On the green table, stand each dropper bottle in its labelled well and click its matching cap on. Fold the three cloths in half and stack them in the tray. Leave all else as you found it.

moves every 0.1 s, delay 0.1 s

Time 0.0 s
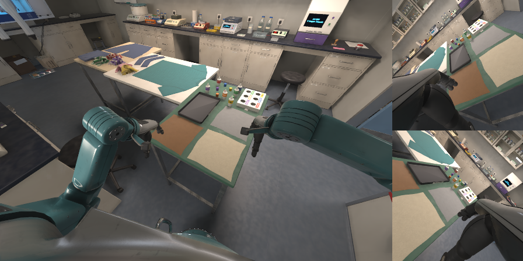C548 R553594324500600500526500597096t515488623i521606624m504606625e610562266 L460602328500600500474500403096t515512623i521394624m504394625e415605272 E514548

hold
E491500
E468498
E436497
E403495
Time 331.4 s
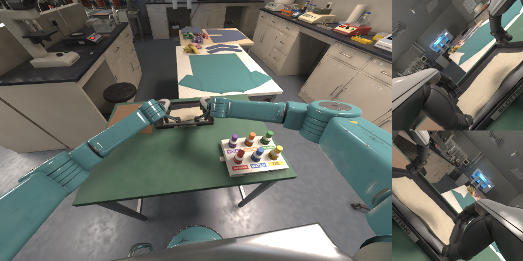C550 R512613376497596527479473594050t515514625i521579625m504579625e583559307 L465613371497596527501527404050t515486624i521421625m504420625e415578282 E492550

R501494497 L499494497
R500497498 L500496498499500500500
hold
R500499500
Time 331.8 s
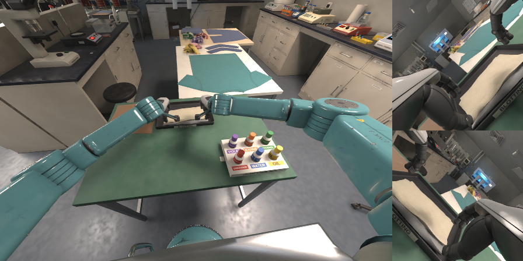C550 R512611375497597526479474594050t515514625i521579625m504579625e584557307 L465610370497597526501526403050t515486624i521421625m504420625e414577282 E492550

hold
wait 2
L499500501t500494500i500505500m500506500
R500499500 L498501502501500500500m500510500
R500498500e500495501 L496501505503500500500i500505500m500505500
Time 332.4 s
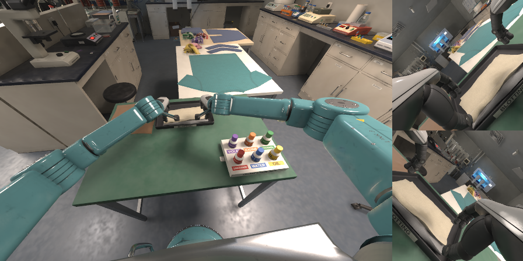C550 R512610375497597526479474594050t515514625i521579625m504579625e584557307 L464610370497596526501526403042t515482624i521424626m504425625e414577282 E492550

R500497499 L495502507504500500500t500496500i500505500m500505500
R500496499 L494502510505500500500t500496500i500505500
R501497499 L493503513507501500500
R500496499499500500500 L491503515508501500500t500499500
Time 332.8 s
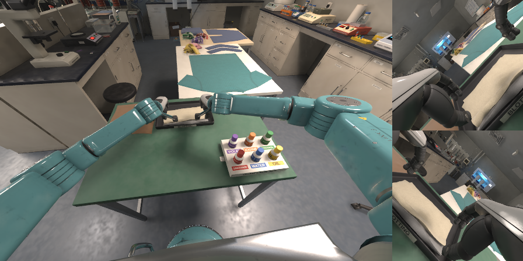C550 R512609375497597526479474594050t515514625i521579625m504579625e584556308 L462611375497594533500533406033t515478624i521430626m504430625e414578281 E492550

R500495499 L490503515508500500500t500495499i500504499m500503499
R500495499 L491503515508500500500t500499500i500501500m500501500
R500495499 L492503515508500500500t500496499i500503499m500502499
R500495499499500499500 L491504515508500500500t500501500i500498500m500499500
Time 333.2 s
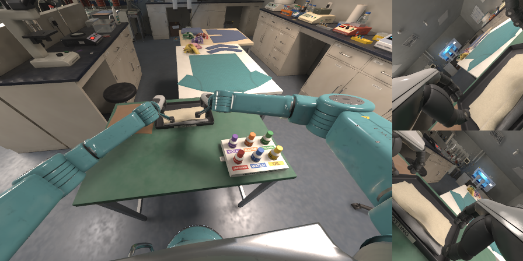C550 R512607374497597525479475594050t515514625i521579625m504579625e585555308 L458612382497590544500544410028t516475624i521432625m505432625e414579281 E492550

R500494498 L491504515507501499500
R499493497 L492506516506501499500
R499493496499500500500 L493508516504500500500
R499492495 L494511515
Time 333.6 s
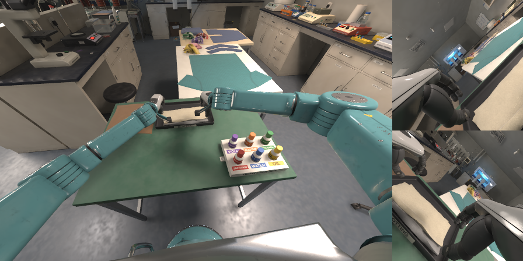C550 R512604373498597524478476595050t515514625i521579625m504579625e585553308 L455615388498586551500551414030t515476624i521431625m505431625e417581281 E492550

R499491494499500500500 L494513514
R499491493498500500500 L496515511
R499492493 L497516507
R500494495 L498515503
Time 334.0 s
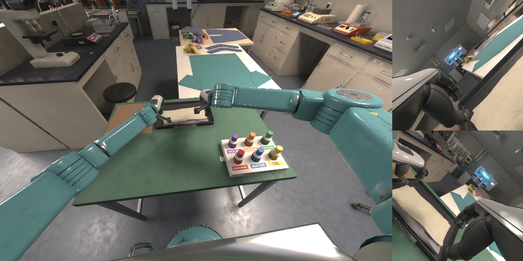C550 R511601370497598522478478595050t515514625i521579625m504579625e586552308 L453621393498586551500551414030t515476624i521431625m505431625e422580283 E492550

R500495496499500500500 L500513501
R500496497 L500509501
R500498498 L500506501
L500503500
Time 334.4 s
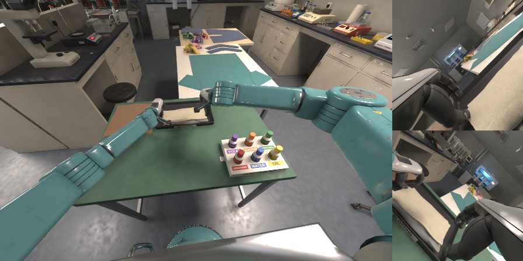C550 R511599369497598521478479595050t515514625i521579625m504579625e586551308 L453625394498586551500551414030t515476624i521431625m505431625e425581283 E492550

hold
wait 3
L500501500
L500502500
L500503500
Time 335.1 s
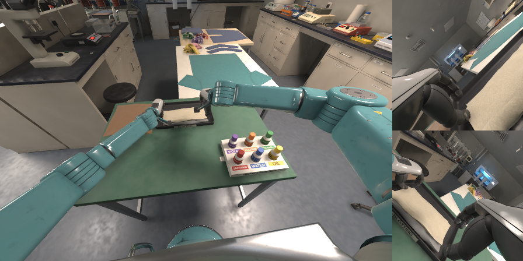C550 R511599369497598521478479595050t515514625i521579625m504579625e586551308 L453626394498586551500551414030t515476624i521431625m505431625e425582283 E492550

L500503500
L500503500t500500501
L500504500
R500500500
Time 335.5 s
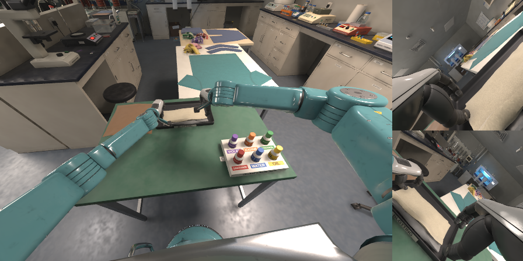C550 R511599369497598521478479595050t515514625i521579625m504579625e586551308 L453626394498586551500551414029t515474624i521431625m505431625e426582283 E492550

L499504500
Lt500502500
Lt500503500
hold
Lt500504501
hold
L500503501t500504501
L500503502t500505501
L500503504
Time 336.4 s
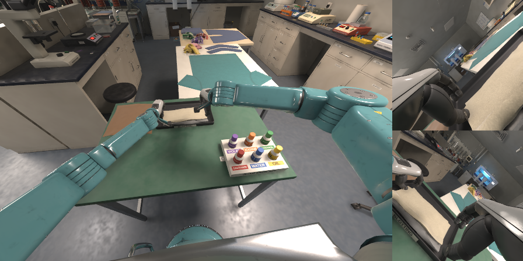C550 R511599369497598521478479595050t515514625i521579625m504579625e586551308 L453626394498586551500551414029t515474624i521431625m505431625e426582283 E492550

L501503505
L501504506
L501504508
L501503508
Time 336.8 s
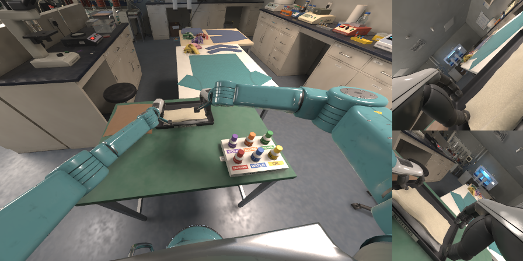C550 R511599369497598521478479595050t515514625i521579625m504579625e586551308 L453626396498586551500551414031t514477624i521431625m505431625e429580285 E492550

L502503508
L502503507t502502500
L502502506t503501500
L501502505
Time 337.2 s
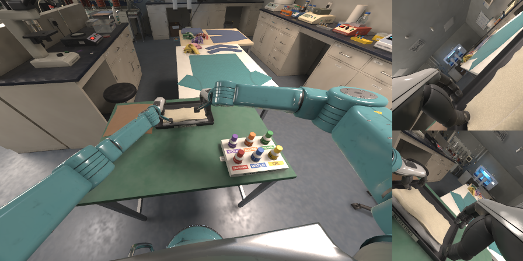C550 R511599369497598521478479595050t515514625i521579625m504579625e586551308 L454626398498586551500551414031t514477624i521431625m505431625e433578287 E492550

hold
Lt503500501
L500502501
hold
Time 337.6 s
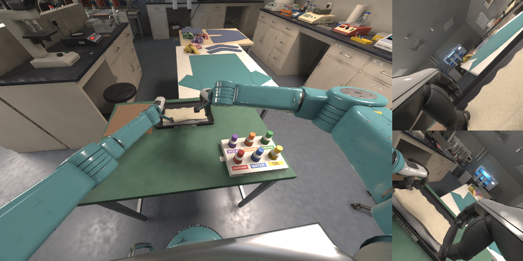C550 R511599369497598521478479595050t515514625i521579625m504579625e586551308 L454626399498586551500551414031t515476624i521431625m505431625e434577288 E492550

hold
hold
L500502500t503501500
L499502500
L498502499
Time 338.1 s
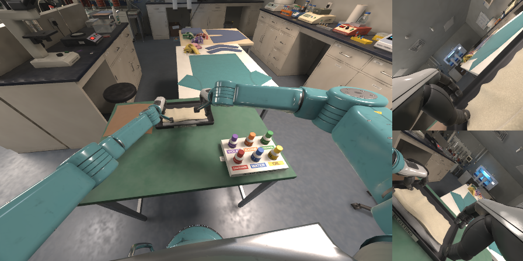C550 R511599369497598521478479595050t515514625i521579625m504579625e586551308 L454626399498586551500551414029t516475624i521431625m505431625e434577288 E492550

L496501499
L496501499
L496502499t500502500
Lt499503500
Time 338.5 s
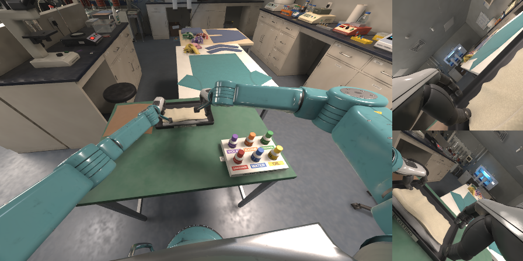C550 R511599369497598521478479595050t515514625i521579625m504579625e586551308 L453626399498586551500551414029t518474624i521431625m505431625e432578287 E492550

Lt498503500
Lt497504501
hold
Lt497504501
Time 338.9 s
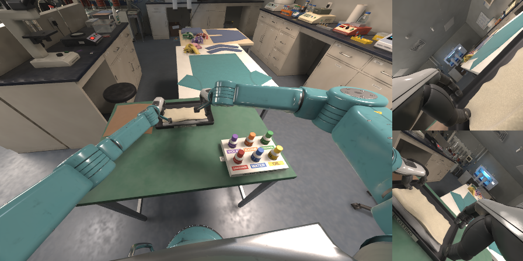C550 R511599369497598521478479595050t515514625i521579625m504579625e586551308 L452626399498586551500551414029t517475624i521431625m505431625e432578287 E492550

Lt497504500
L499500500t497504500
L499498500
L499494499t498503501
L500488499
L501482498t501498500
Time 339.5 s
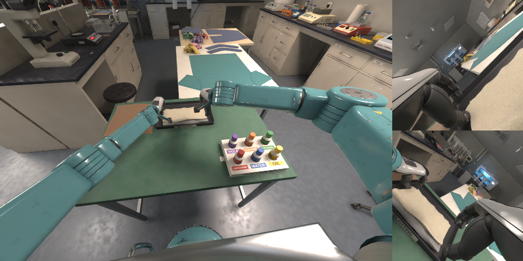C550 R511599369497598521478479595050t515514625i521579625m504579625e586551308 L452625398498586551500551414033t514479625i521431625m505431625e430578286 E492550

L502478496
L503476491498500500500t501497499
L505476484496500500500
L507477478494501500500
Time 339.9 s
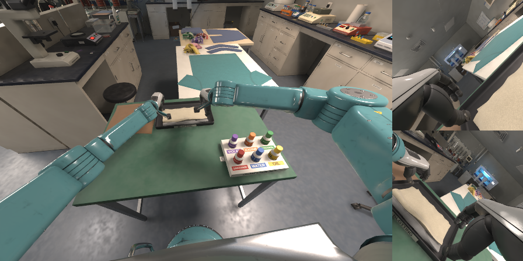C550 R511599369497598521478479595050t515514625i521579625m504579625e586551308 L453616396498587550500550413030t515476624i521431625m505431625e422577285 E492550

L509479475493501501500
L509480474493501501500e481493497
L509481473493500501500e483493498
L509483472492500500500
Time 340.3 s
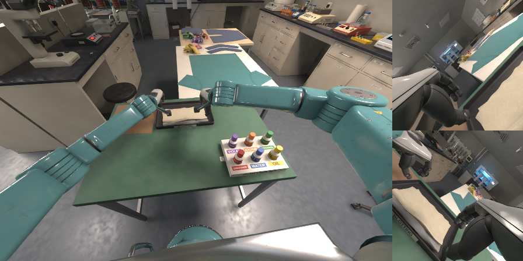C550 R511599369497598521478479595050t515514625i521579625m504579625e586551308 L456607385497591542499542409030t515475624i521431625m505431625e414575283 E492550

L510486471491500499500
L510489472491499499500
L510492473491499499500
L509494476492499500500
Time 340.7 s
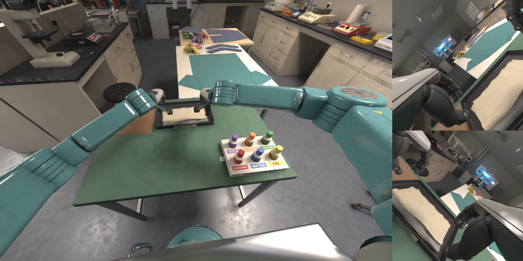C550 R511599369497598521478479595050t515514625i521579625m504579625e586551308 L461601372497595530499530405030t515475624i521431625m505431625e411574282 E492550

L507495481493499500500
L505496486495499500500
L504498491497500499500
L502499495498500499500
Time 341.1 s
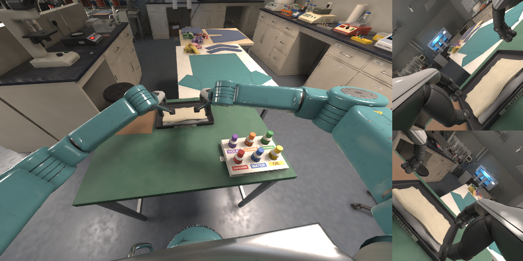C550 R511599369497598521478479595050t515514625i521579625m504579625e586551308 L463599364497597522500522403030t515475624i521431625m505431625e410574282 E492550

hold
hold
hold
B501503500
B505512499
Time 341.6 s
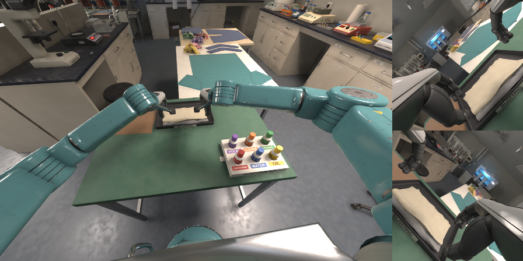C550 R511599369497598521478479595050t515514625i521579625m504579625e586551308 L463599363498598521501521402030t515475624i521431625m505431625e410574282 E492550

B511526498
L498501501 B516539498
B519548498
L499500500 B521552497
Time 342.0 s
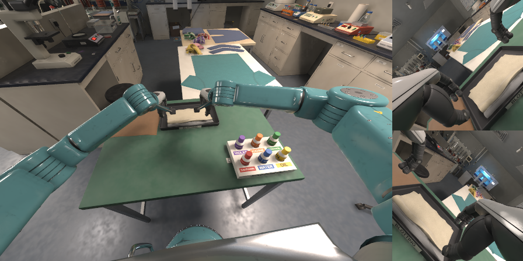C550 R511599369497598521478479595050t515514625i521579625m504579625e583551309 L464599363498598521501521402030t515475624i521431625m505431625e408574283 E492550

B521551497
B518545497
B514534498
B508520499
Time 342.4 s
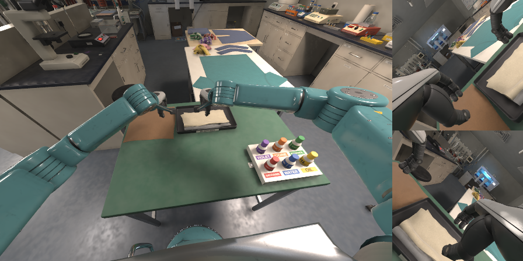C550 R511599369498598521478479595050t515514625i521579625m504579625e586551308 L464600363498598521501521402030t515475624i521431625m505431625e410574283 E492550

hold
hold
hold
hold
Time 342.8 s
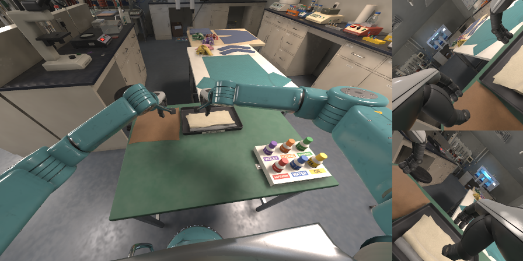C550 R511599369497598521479479595050t515514625i521579625m504579625e586551308 L464599363498598521501521402030t515475624i521431625m505431625e410574283 E492550

hold
hold
hold
R500499500
L500499500
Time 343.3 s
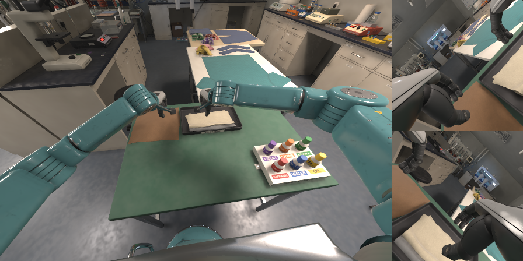C550 R511599369497598521478479595050t515514625i521579625m504579625e586551308 L464599363498598521501521402030t515475624i521431625m505431625e411574282 E492550

Re501504502 Le499505503
R500499500e502507504 Le498509506
Re503509505 L500500500e497511508
Re503509506 Le497511509
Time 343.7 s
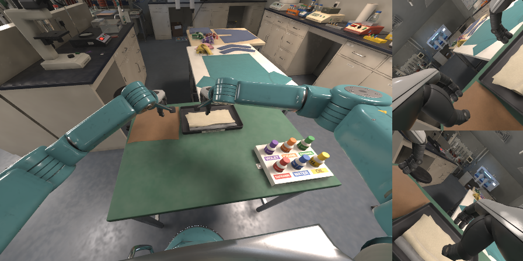C550 R511594367497598521479479595050t515514625i521579625m504579625e587549307 L464595361498598521501521402030t515475624i521431625m505431625e410572283 E492550

Re503511506 Le498513510
Re503512506 Le498514510
Re502511506 Le499513510
R500500500e502510506 L500500500e499512509
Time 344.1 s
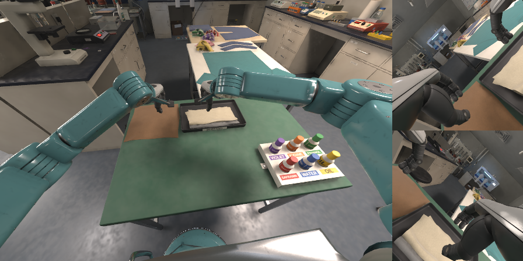C550 R512586363497598521478479595050t515514625i521579625m504579625e589545307 L464586358498598521501521402030t515475624i521431625m505431625e410570283 E492550

R500501500e501509505 L500500500e499510508
Re501507504 L500501500e499507506
R500501500 L500501500e500504504
hold
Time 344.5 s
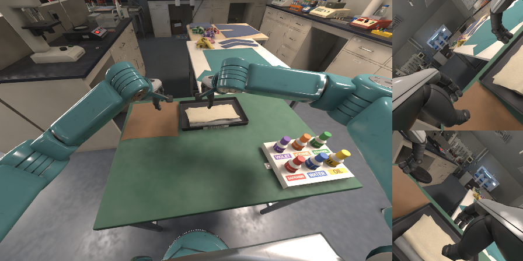C550 R512581361497598521478479595050t515514625i521579625m504579625e590543306 L465581356498598521501521402030t515475624i521431625m505431625e410568283 E492550

hold
R499501501t500504500i500499500m500499500 L499501500t500502500i500498500m500498500
R497502502501500500500t500508500i500493500m500495500 L496502501t500508500i500493500m500492500
R495503504502500500500 L492502502499500500500t500513500i500487500m500487500
R492505506503500501500t500506500i500495500m500495500 L488502503t500517500i500484500m500483500
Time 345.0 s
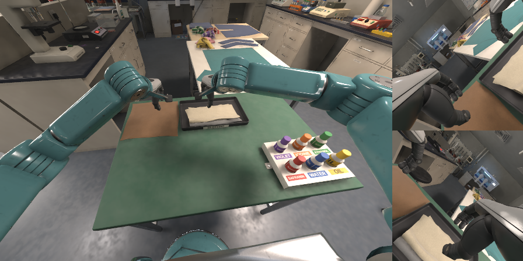C550 R511581362497598522478478595042t516519625i521576625m504576625e589543306 L464582356498598521501521402038t515480624i521426625m504426625e409568283 E492550

R490506509504500501500t500504500i500495500m500495500 L484503504499500500500t500516500i500484500m500484500
R487507512505500501500t500502499i500499500m500499500 L481504505499500500500
R484508514506500502500t500506498i500496499m500498499 L478504505498500500500
R483509514507500502500t500501500i500499500m500499500 L475504506498500500500
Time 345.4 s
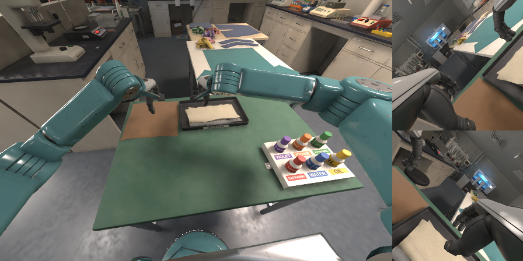C550 R507584366496596528479472594032t516524624i521571625m504572625e584546308 L457583357498598519500519402073t515497624i521409625m504409625e405568281 E492550

R483509515508500502500t500504500i500497500m500498500 L474504506498500500500
R482509515508500502500t500506499i500496500m500497500 L474504506498500500500
R482509515507500502500t499498500i500500501m500498500 L474505506
R483509515507500502500i500502500e482507503 L474505507498500499500
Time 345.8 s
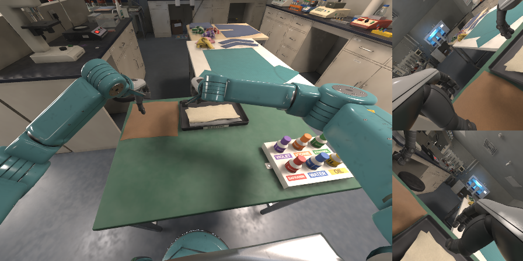C550 R499587373493592538480462590024t516530624i521567625m504569625e577551309 L446584360498599516500516401075t515498624i521408625m504408625e400567278 E492550

R484510515507500502500 L474506507
R484512515507500502500 L475506506498500500500
R486516514506500502500 L475508506497501500500
R488517513506501502500 L476510506496501500500
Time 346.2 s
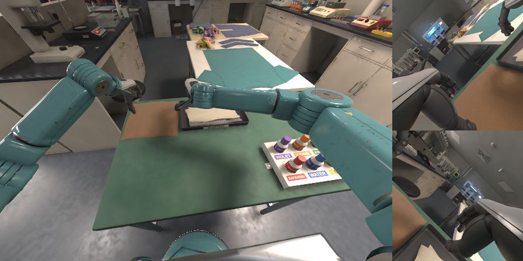C550 R493592380491588546481453586030t515525624i521569625m504569625e570555310 L435587363499599513500513401075t515498624i521408625m504408625e396566275 E492550

R490519512506501502500 L478511506495501500500
R492521510505501502500 L480511505495501500500
R495521507 L485510505497501499500
R497520504502500501500 L489509504498500499500
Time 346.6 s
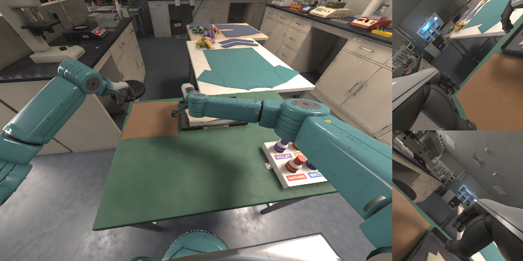C550 R489600385490585552483447583030t515525624i521570625m504569625e564562308 L427591365499600506499506400075t515498624i521408625m504408625e395566275 E492550

R499516502e495506498 L493508502498500500500
R500514500 L497506502498500500500
R500509500 L499504501
R499506500 L499503501
